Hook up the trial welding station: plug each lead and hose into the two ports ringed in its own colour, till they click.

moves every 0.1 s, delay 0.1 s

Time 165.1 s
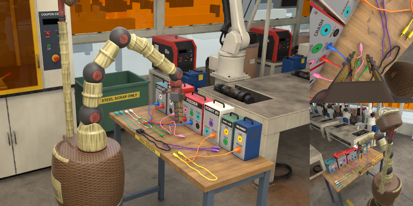C520 R535714768507600499462501408032e454585728

R501521499
R503544499501499499500
R503554498501498500500
R503546499
R502535499
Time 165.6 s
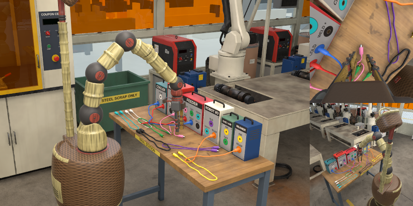C520 R536731768507600499463502407032e461590731

R501525499500499499500
R500512498
R499503499
R499500499501500500490
R499500499500500500469
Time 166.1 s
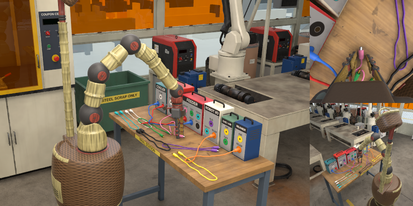C520 R537740767507600499464502407032e467595734

hold
hold
hold
hold
hold
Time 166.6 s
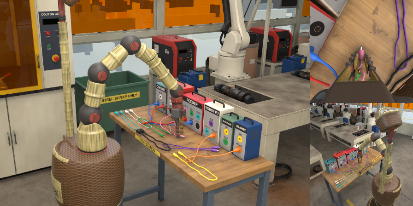C520 R537740768507600499464502407017e467595734

hold
hold
hold
hold
hold
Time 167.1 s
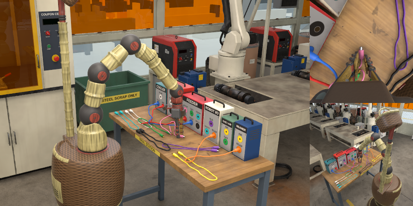C520 R537740768507600499464502407016e467595734

R499498499
R499487499
R498475499
R498467499
R497469499
